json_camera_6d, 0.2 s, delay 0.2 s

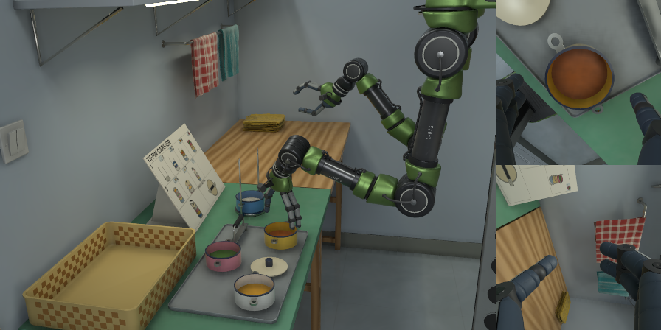R 192 -237 1927, -87 11 48, -24 -94 -23, 49, tips 0 -34 145, 12 33 146, -12 33 146. L 100 155 1613, 4 94 34, -57 -26 78, 124, tips 0 71 146, 12 -70 147, -12 -70 147. Base. Camera 787, -4 -94 -33
{"right": {"position": [0.192, -0.237, 1.927], "rotation": [-0.426, 0.316, -0.848, -0.242, -0.943, -0.230], "gripper": 0.049, "thumb": [0.000, -0.034, 0.145], "index": [0.012, 0.033, 0.146], "middle": [-0.012, 0.033, 0.146]}, "left": {"position": [0.100, 0.155, 1.613], "rotation": [-0.822, 0.223, -0.524, -0.568, -0.255, 0.782], "gripper": 0.124, "thumb": [0.000, 0.071, 0.146], "index": [0.012, -0.070, 0.147], "middle": [-0.012, -0.070, 0.147]}, "base": [0.000, 0.000, 0.000]}

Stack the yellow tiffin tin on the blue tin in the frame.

{"right": {"position": [0.192, -0.237, 1.927], "rotation": [-0.426, 0.316, -0.848, -0.241, -0.943, -0.230], "gripper": 0.050, "thumb": [0.000, -0.034, 0.145], "index": [0.012, 0.034, 0.147], "middle": [-0.012, 0.034, 0.147]}, "left": {"position": [0.102, 0.189, 1.628], "rotation": [-0.817, 0.217, -0.534, -0.575, -0.253, 0.778], "gripper": 0.116, "thumb": [0.000, 0.066, 0.147], "index": [0.012, -0.066, 0.147], "middle": [-0.012, -0.066, 0.147]}, "base": [0.000, 0.000, 0.000]}
